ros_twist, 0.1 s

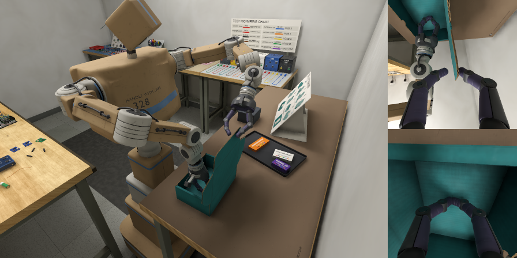R 414 -72 17, 15 10 -98, -99 -4 -15, 0, tips 0 -6 145, 0 4 145. L 487 23 289, 8 -77 -64, 100 4 8, 18, tips 0 19 146, 0 -16 147. Base. Camera 751 -546 719, -52 66 -55, 80 59 -5

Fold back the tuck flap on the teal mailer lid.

right_twist: {linear: {x: 0.000, y: 0.000, z: 0.000}, angular: {x: 0.00, y: 0.00, z: 0.00}}
right_gripper: {position: 0.000}
right_thumb: {thumb_x: 0.000, thumb_y: 0.000, thumb_z: 0.000}
right_index: {index_x: 0.000, index_y: 0.000, index_z: 0.000}
left_twist: {linear: {x: 0.000, y: 0.000, z: 0.000}, angular: {x: 0.00, y: 0.00, z: 0.00}}
left_gripper: {position: 0.009}
left_thumb: {thumb_x: 0.000, thumb_y: -0.011, thumb_z: 0.000}
left_index: {index_x: 0.000, index_y: 0.016, index_z: -0.005}
cmd_vel: {linear: {x: 0.000, y: 0.000}, angular: {z: 0.00}}
